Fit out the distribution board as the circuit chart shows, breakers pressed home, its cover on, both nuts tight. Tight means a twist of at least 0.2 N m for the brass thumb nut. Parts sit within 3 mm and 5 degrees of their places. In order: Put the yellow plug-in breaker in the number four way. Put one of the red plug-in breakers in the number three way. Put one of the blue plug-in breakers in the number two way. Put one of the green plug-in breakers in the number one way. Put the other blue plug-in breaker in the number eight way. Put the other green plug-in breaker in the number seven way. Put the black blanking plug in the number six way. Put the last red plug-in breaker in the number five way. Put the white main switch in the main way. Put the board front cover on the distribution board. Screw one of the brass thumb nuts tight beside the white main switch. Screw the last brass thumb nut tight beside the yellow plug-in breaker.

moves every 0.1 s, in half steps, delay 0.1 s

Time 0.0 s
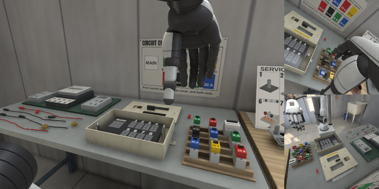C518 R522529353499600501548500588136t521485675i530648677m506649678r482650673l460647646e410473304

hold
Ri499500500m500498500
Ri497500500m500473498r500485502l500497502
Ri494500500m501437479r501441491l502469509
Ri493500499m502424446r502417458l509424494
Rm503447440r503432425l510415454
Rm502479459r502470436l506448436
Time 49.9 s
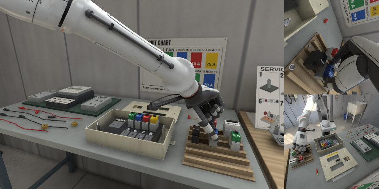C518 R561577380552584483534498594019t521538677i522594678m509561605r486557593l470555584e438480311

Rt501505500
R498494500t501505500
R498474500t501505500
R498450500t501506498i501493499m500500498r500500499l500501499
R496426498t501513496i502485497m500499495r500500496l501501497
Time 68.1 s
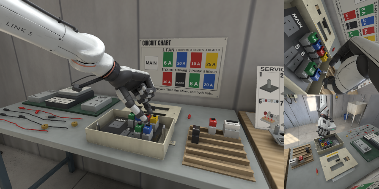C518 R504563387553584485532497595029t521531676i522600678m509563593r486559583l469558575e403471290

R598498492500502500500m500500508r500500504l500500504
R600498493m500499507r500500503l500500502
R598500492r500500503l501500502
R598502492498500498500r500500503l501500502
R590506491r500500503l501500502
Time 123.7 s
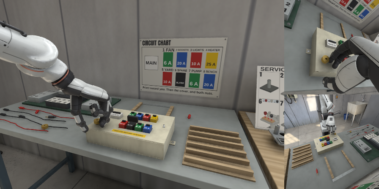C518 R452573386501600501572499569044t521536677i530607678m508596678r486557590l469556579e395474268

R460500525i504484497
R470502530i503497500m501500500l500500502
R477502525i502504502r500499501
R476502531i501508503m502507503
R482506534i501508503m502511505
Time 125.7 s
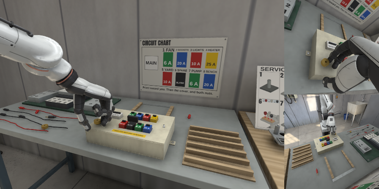C518 R453573388500600501571499570043t521537677i534606680m509595678r486557594l470555584e396473271

R462500497i500480496
R460500515
R462500527i502491498
R472502527i502501501
R475502525i502507502
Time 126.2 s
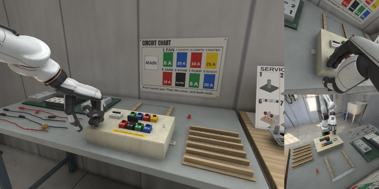C518 R446573388501600500572499569033t521537677i532586675m508595677r486557594l470555584e397474268

R474502531i501509502m502505502
R482504534m502510504
R492506533m502512505
R502506531m502514506
R518506520m501514505
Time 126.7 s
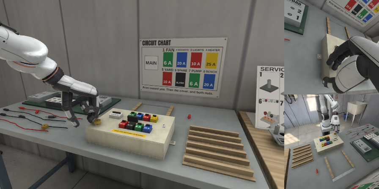C518 R441572395501600500572499570034t521537677i533595678m509589675r486557594l470555584e401472274

R527504508m501511503
R529500496
R528500485m499501500
R527500479m499497499
R523500475m498494498
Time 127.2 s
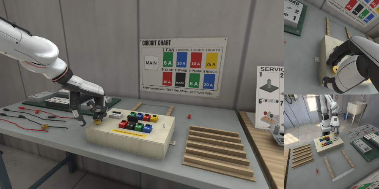C518 R447573398500600500571500570043t521537677i533595678m511606681r486557594l470555584e400472278

R514500484m498492498
R505500493m499491497
Rm499491497
Rm500491497
Ri499496500m500491497
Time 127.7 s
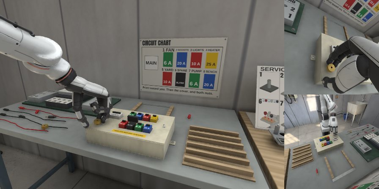C518 R450573395500600501571499570042t521537677i534598678m509602679r486557594l470555584e399472276

R501500492m500490497
R508500483
R515500474i499495499m500490496
R514502468i498492499m500492497
R509502465i498488498m500501500
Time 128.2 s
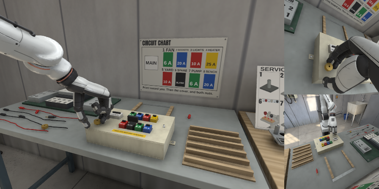C518 R452573393500600501571499570040t521537677i535603679m509592676r486557594l470555584e398472275

R494502469i498485497m500505502
R479502475i498483497
R468500486i499481496m500503502
R462500499i500482496
R462500515i501488497
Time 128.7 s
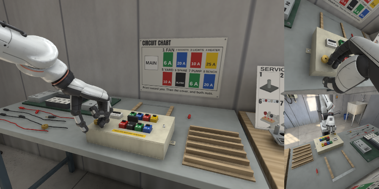C518 R451573386500600501572499569038t521536677i530596678m509595677r486557594l470555584e395474268

R469500524i502498499
R477500523i502507502
R477500525500498502500i502510503m501504501
R476500531i501509502
R484504534m502511503
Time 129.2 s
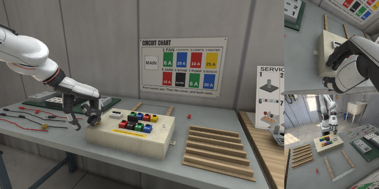C518 R444573390501600500572499569032t521537677i534592677m507588675r486557594l470555584e399473270

R496506532m502513504
R504506529m502514504
R518504520m502514505
R529504508m501511503
R531500494m500504501
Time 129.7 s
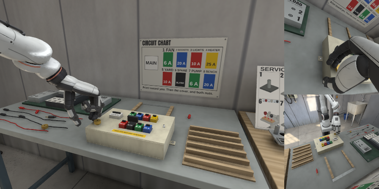C518 R442573398500600499571500570040t521537677i534596678m510600679r486557594l470555584e401472277

R528498483m499500500
R525498479m499497500
R523500475m499494499
R523500475m499492498
R526500473m499492498
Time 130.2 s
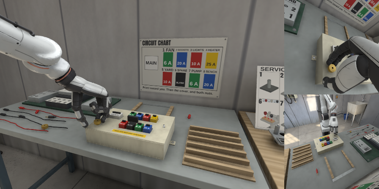C518 R450573395500600500571500570043t521537677i535598678m510604680r486557594l470555584e399472276

R528500469i498495499m499494498
R528500473i497491499
R523500497i498490499m500499500
R512500520i499494499
R498500530i501501500
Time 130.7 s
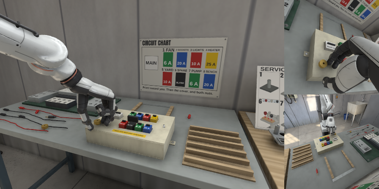C518 R457573390500600501571500570037t521537677i533594678m509596678r486557594l470555584e397472275

R484500532
R474498531
R469498524i500501500
R464498514i500501500
R466500502
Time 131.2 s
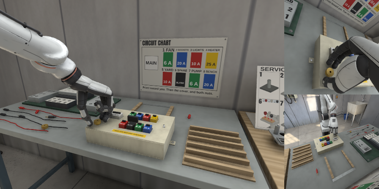C518 R452573399500600500571500570038t521537677i534595678m509596678r486557594l470555584e401471281

R483500488
R505498476
R518500470
R522502469m499493497
R522500471m499491497
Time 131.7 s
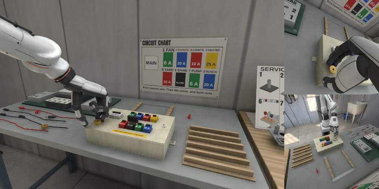C518 R449573396500600500571500570041t521537677i534596678m510603680r486557594l470555584e400472277

R524500471m499492497
R526502473i498493499m500496499
R525502479i498490499m500501501
R518500500i498490499m500503502
R509498521i499493499m500503501
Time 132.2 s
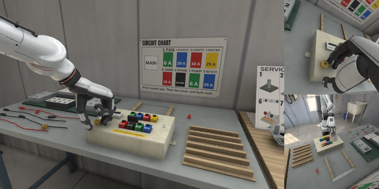C518 R455573390500600500571500570038t521537677i534598678m509594677r486557594l470555584e397473274

R496498530i500500499
R483500524i501503500
R476500515
R477500505
Ri500501500
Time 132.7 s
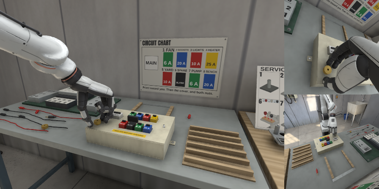C518 R453573396500600500571500570038t521537677i534595678m509596678r486557594l470555584e400472279

hold
R500500498
hold
hold
Rt500501500m500499500
R505500505i500499500
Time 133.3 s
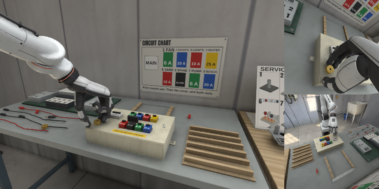C518 R452573396500600500571500570038t521537677i534596678m509596678r486557594l470555584e400472278

R509500507500498500500
R507500505500488500500
R504498502500476500500
R502498500500470500500
R500498500500468500500
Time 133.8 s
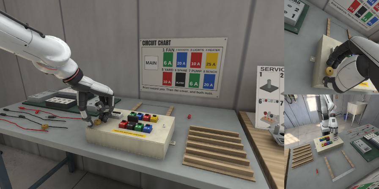C518 R453574397500600499562501578037t522538677i534595678m509596678r486557594l470555584e400471280

R500498498500468500500
R502498498500468500500
R502498498502468500500
R502498498502470502500
R500498498500472502500
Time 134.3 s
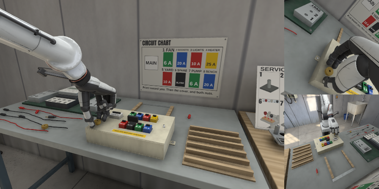C518 R453573397500600500535500594037t522538677i534595678m509596678r486557594l470555584e398471281

R500500500500472500500
R500500500500482500500
hold
hold
hold
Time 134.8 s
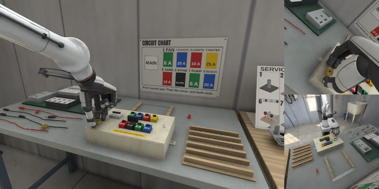C518 R453573398500600500520500598037t522538677i534595678m509596678r486557594l470555584e399471284

R500500498t500506500i500496500m500495500
R501502496502502500500
Rt500505500i500496500m500495500
R500500498500502500500t500505500i500496500m500495500
R502500500500504500500t500505500i500496500m500495500
R500500500500504500500t500505500i500496500m500495500
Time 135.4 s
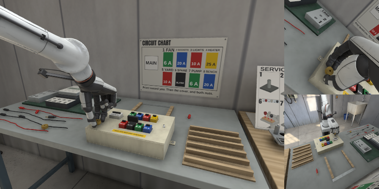C518 R453573397500600500522500598023t522544677i534589678m509588678r486557594l470555584e399471283

R500500500500504500500t500500499i500496500m500500499
R500500500500504500500t501509497i499497499m500496498
R500500498500506500500t502526491i498490496m500488494r500501497l500501497
R500500498500508500500t504541484i497484494m499481492r500500496l501501496
R500498500500514500500t503533488i498486495m499485494r500500496
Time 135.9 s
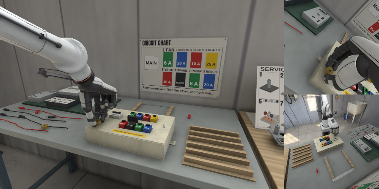C518 R453574397500600500526500596018t521547676i534586677m509586677r486557592l470556583e399471283

R500498500500520500500t504534487i497485495m499484493r500500496l501501496
R500498500500526500500t505538485i497483494m500483492r500500496
R500498500500530500500t505542482i497481493m500481491r500501496l501501497
R500498500500532500500t506543480i497479492m499480490r500501496l500501497
R498498502500532498500r500501496l500501497
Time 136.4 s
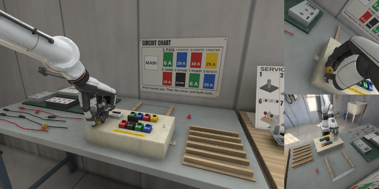C518 R453574397499600500547501588016t521548676i535586677m509585677r486558586l470557577e398471280

R498498502500534498500t506543481r499501496l500501497
R500498502500536500500
R499498504500540500500i495479492m500481491r499502498l500501498
R499500504500546500500
R499498504500556500500
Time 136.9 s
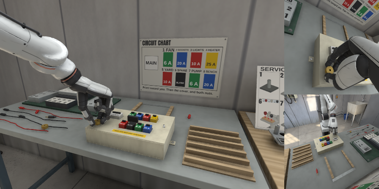C518 R453574397499600500575501566015t521549676i535586677m507584677r486559581l469559573e400471280

R501498504500566500500r500502498
R501500504500572498500
R501500504498570500500
R501498504498546500500
hold
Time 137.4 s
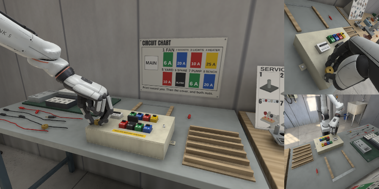C518 R453574397499600501599500511015t521549676i535586677m507584677r486561579l469559572e404471292

hold
R504498501500494500500t505535486i496483494m501485494
R504496501500484500500t502514496i498493498m500494498
R504496501498450500500t499500500i500501500m499500500
R504498501498420500500t499499500m499501500
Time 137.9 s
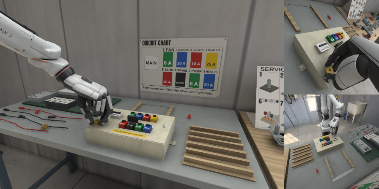C518 R453574397500600500598500518017t522547676i534587678m507584677r486561579l469559572e405471293

R502496500502422500500t500499500i500502500m500502500
R500498498502438500500t500500499i500502500m501503500
R502498498502448498500t500496499i500505500m501505499r500499501l500499501
R502498498502454498500t500491499i500507500m501510500r500498506l500498505
R502498498502460500500t500491500i499505500m501508500r500498505
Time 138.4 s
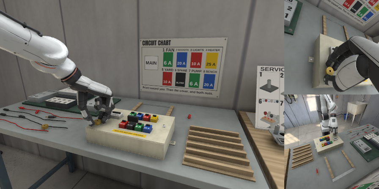C518 R453574397500600499569501573026t521543676i535591678m507589677r486560580l469558573e400471280

R502498498502464500500t500496501m501504501r500498508l501498508
R502498498502466500500t500500501r500500505l501500505
R500498498500468502500r500501505l500501504
R500500498500468502500t500501500r500500503l501500502
R500500498500466502500m501500500r500500503l501499503
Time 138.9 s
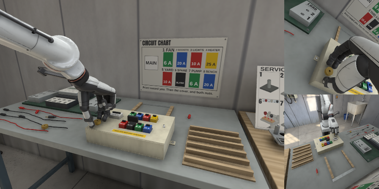C518 R453573397500600499540500592037t521537677i534595678m508595678r486559590l469557582e398471280

R502498500500464500500r500499502
R502498500500460500500r500499502
R500500498500458502500
R500500500502456502500r500499501
R500500500502466502500
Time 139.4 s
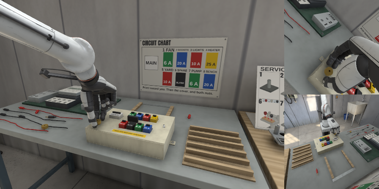C518 R453573398501600500504500600037t521537677i534595678m509595678r486558593l470556584e400471285

R500498500500482502500
R500500498
hold
hold
hold
R500500498500502500500t500503500i500499500m500498500
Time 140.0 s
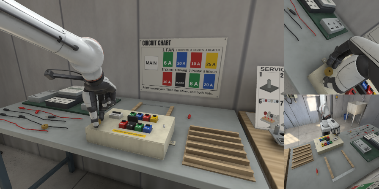C518 R453573398500600500492500600037t521537677i534595678m509595678r486557594l470556584e402471289

R501502496t500505500i500497500m500495500
R499500496500502500500t500505500
Rt500505500i500496500m500495500
R500500500500504500500t500504500i500496500m500495500
R500500500500506500500t500504500m500495500
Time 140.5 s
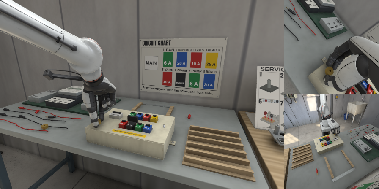C518 R453573397500600500494500600025t521544677i534591678m509589678r486557594l470556584e402471289

R500498498500506500500t500505500i500496500m500495500
R500500498500506500500t500500499m499500500
R500500498500506500500t500499499i500496500m500500499
R500500498500510500500t501518495i499494498m499491496r500500498l500500499
R500500498500522500500t503534489i498488495m499483493r500500496l500500496
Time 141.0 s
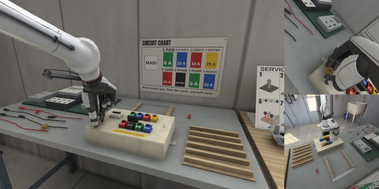C518 R453573397500600500500500600022t521544676i534587678m509588678r486557594l470556584e401471288

R498500498500534500500t504533489i497486495m499483493r500500496l501501496
R498498500500538498500t504533488i497485495m499483493r500500496l501501496
R498498500500540498500t505539484i497482493m499480491r500500496l501501497
R500498500500538500500t505543481i497479492m499478490r500500496l501501497
R500498500502534500500r500501496l500501497
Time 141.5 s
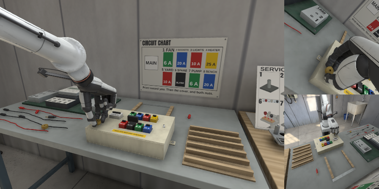C518 R453574397499600500533501594016t521549676i534586677m508585678r486557587l470557579e399471282

R498498502500532498500m500480490r500501496l500501497
R498498502500532498500m501481491r499501496l500501497
R500498502500534500500
R500498502500536500500r499501497l500501497
R498500502500538498500
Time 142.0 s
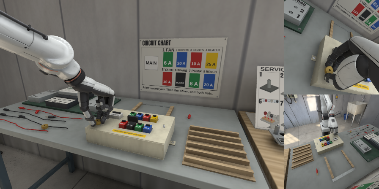C518 R453574397499600500561501579015t521549676i535586677m509584678r486558582l469559574e399472279

R498500504500542498500r500502498
R498500504500552500500
R499498504500564500500
R499498504500570500500
R501498504500574500500
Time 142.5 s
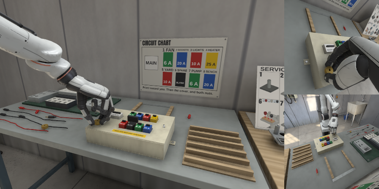C518 R453574397499600501592500540015t521549676i536586677m509584678r486560579l469559572e402471283

R501498504498560500500
R501498504498528500500
hold
R502498502500500500500
hold
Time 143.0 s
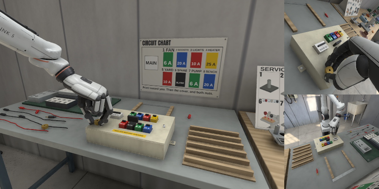C518 R453574397500600500600500507015t521549676i536586677m509584678r486560579l469559572e405471294

hold
R504498502500494500500t503523492i497489496m499490495
R504496502500482500500t500501500i500499500m500499500
R504496502500450500500t500499500i500501500m500501500
R502498500500420500500t500499500i500502500m501502500
R500498500500420498500t501500499i500503500m501502500
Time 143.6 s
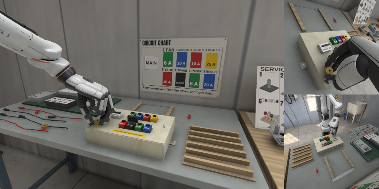C518 R453574397499600499594501533020t520545677i536587677m509586678r486560579l469559572e404471290

R500498498502436498500t500499499i500503500m500502500
R500498498502448500500t500492499i500508500m500508499r500500504l501498504
R502498498502454500500t500491500i499507500m500510499r500498505l500498504
R502498498502460500500t501494501i498504501m500507500r500497511l501497508
R502498498500466500500t501499501m500501501r500498508l500499505
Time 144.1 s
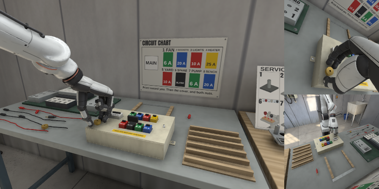C518 R453574397500600499562500579037t521537676i535595677m509596677r486558584l469557576e400471280

R500498498500468500500r500500506l500500504
R500500498500468502500t500501500r500500503l500500502
R502498498502466502500r500500503l501500502
R500498498502466502500l501500502
R500498498500464502500l501500502
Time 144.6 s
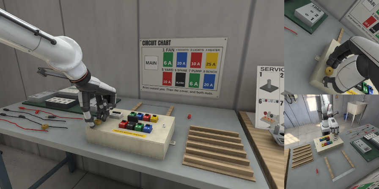C518 R453573397500600500534500594037t521538677i534595678m509595678r486557593l469556582e398471281

R500500500500462502500l500499502
R500500500500458502500
R500498500500456500500
R500500500500466502500
R500500498500486502500
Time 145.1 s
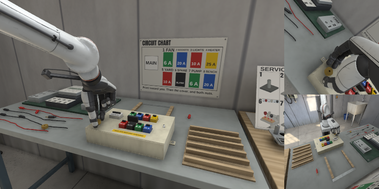C518 R453573398501600500496500600037t521538677i534595678m509595678r486557594l469555584e401471287

hold
hold
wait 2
R500500500t500503500i500496500m500496500
R500502500t500505500i500494500m500494500
R500502498t500505500i500494500m500494500
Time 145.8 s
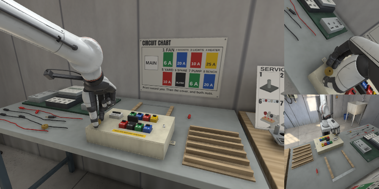C518 R453573398500600500493500600033t521539677i534593678m509593678r486557594l469555584e402471289

R500500498500502500500t500505500i500493500m500494500
R500500498500504500500t500505500i500494500m500494500
R498500500500504500500t500505500i500493500m500494500
R498500498500504500500t500507498i499495498m500496498
R500500498500506500500t503524492i498488495m499489494r500501496l501501497
